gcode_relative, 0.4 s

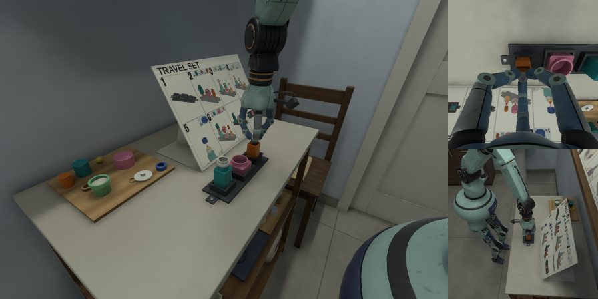R 427 -189 882, 1 0 -100, 31 95 0, 12, tips 0 -14 146, 11 7 146, -13 6 146. Base. Camera 115 239 1144, 62 -60 -50, -70 -72 1

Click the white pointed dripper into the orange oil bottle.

G91 G1 X0.2 Y-0.3 Z-2.0 A0.0 B0.0 C0.0 S19.6
M100 (thumb) 0.0 4.4 -4.2
M100 (index) -5.2 -3.1 -6.2
M100 (middle) 6.3 -2.1 -6.2
